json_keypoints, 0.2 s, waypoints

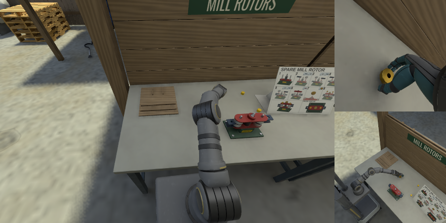R 647 -232 17, 0 0 -100, 89 -46 0, 50, tips 13 8 105, 18 71 106, 3 71 105. Base. Head -6 49. Camera 18 151 669, 66 -6 -75, -10 -100 0
{"arm": {"points": [646.9, -232.1, 136.8, 615.6, -215.7, 16.8, 678.2, -248.0, 16.7], "thumb": [12.6, 7.6, 104.6], "index": [18.0, 70.7, 105.6], "middle": [3.1, 70.6, 104.9]}, "base": [0.0, 0.0, 0.000], "head": [-0.098, 0.850]}

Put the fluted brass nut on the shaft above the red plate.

{"arm": {"points": [646.9, -232.0, 136.9, 619.8, -217.8, 16.9, 674.0, -245.7, 16.8], "thumb": [12.6, 12.6, 104.6], "index": [18.0, 66.8, 105.7], "middle": [3.1, 65.7, 105.9]}, "base": [0.0, -0.1, 0.000], "head": [-0.101, 0.849]}
